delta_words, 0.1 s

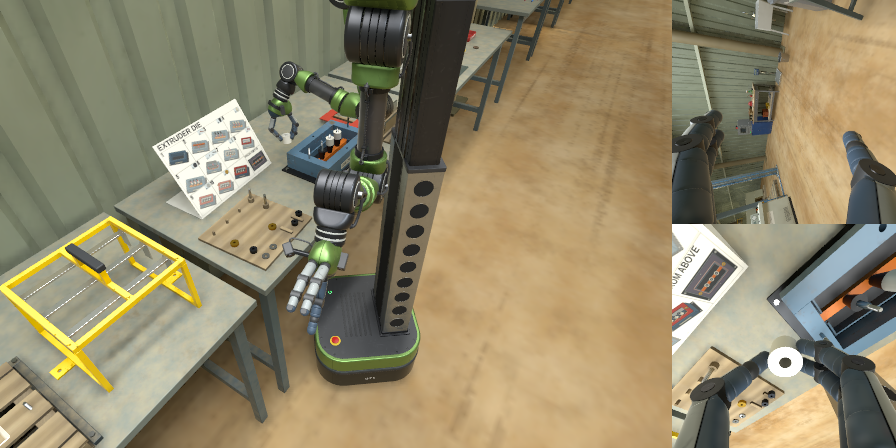R -190 813 1371, 13 99 -11, 92 -7 40, 25, tips 0 -21 145, 12 21 146, -12 21 146. L -47 600 401, -27 34 -90, 10 94 33, 126, tips 0 75 145, 12 -74 147, -12 -74 147. Base. Camera 1846, 1 68 73, 100 -1 0

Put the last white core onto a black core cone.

R right 43 up 4 away 54 cw 11 tipright 3 close 15t500511497i500491497m500490497 L right 0 tipaway 0 B500500500
